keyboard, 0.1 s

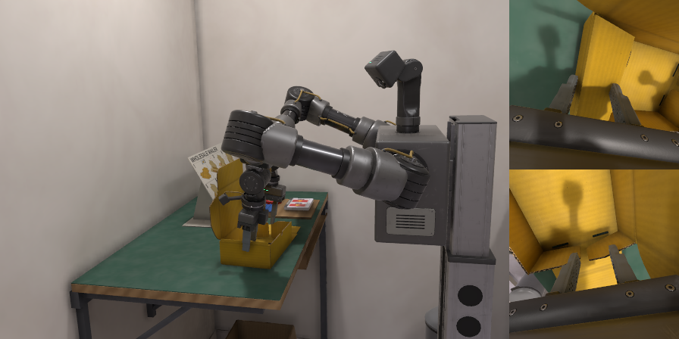R 15 477 1543, -14 99 6, -93 -15 33, 44. L -35 482 1331, -12 96 23, 33 -18 93, 49. Base. Camera 553, -1 20 98, 100 4 0

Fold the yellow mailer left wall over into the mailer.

R> z2 L> a4 f7 k2 j3 x13
